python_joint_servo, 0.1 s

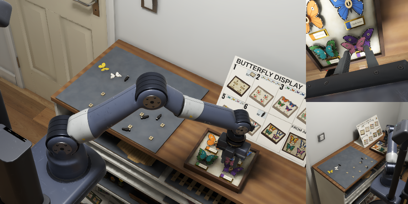R joints 55 59 52 -1 70 -58, 404 -489 76, -2 0 -100, 6 -100 0, 36. Torso joints 527. Base. Camera -619 -777 1443, 59 37 -72, 55 -83 3
arm.servo_j([0.953, 1.023, 0.911, -0.014, 1.217, -1.009])
arm.gripper.move(0.036)
torso.move(0.527)
base.move(0.000, 0.000, 0.000)

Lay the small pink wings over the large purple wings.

arm.servo_j([0.970, 1.056, 0.884, -0.012, 1.205, -1.018])
arm.gripper.move(0.033)
